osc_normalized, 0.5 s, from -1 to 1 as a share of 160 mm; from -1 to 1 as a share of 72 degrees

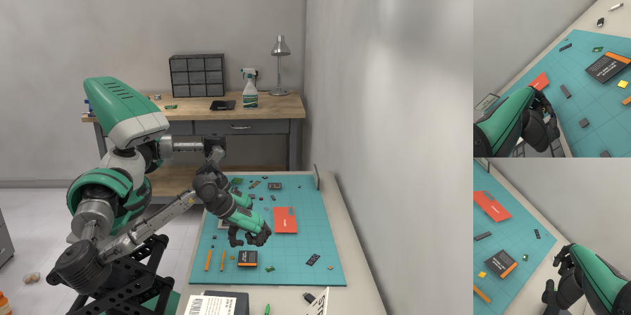R 540 -360 141, 0 1 -100, 98 18 0, 16, tips 17 25 106, 17 69 107, 6 43 74, -10 40 66, -22 39 60. L 500 -94 29, 0 0 -100, -100 6 0, 1, tips 18 -34 107, 18 -56 109, 7 -45 63, -10 -43 56, -22 -42 51. Base. Camera 583 -1165 752, -8 91 -40, 100 6 -4

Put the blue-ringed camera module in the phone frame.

[0.000, 0.000, 0.000, 0.000, 0.000, 0.000, 0.67, 0.000, 0.000, 0.000, 0.000, 0.000, 0.000, 0.000, 0.000, 0.000, 0.000, 0.000, 0.000, 0.000, 0.000, 0.000, -0.012, 0.373, 0.043, 0.004, -0.005, -0.500, 1.00, 0.000, 0.000, 0.000, 0.000, 0.000, 0.000, 0.000, 0.000, 0.000, 0.000, 0.000, 0.000, 0.000, 0.000, 0.000, 0.000, 0.000, 0.000]
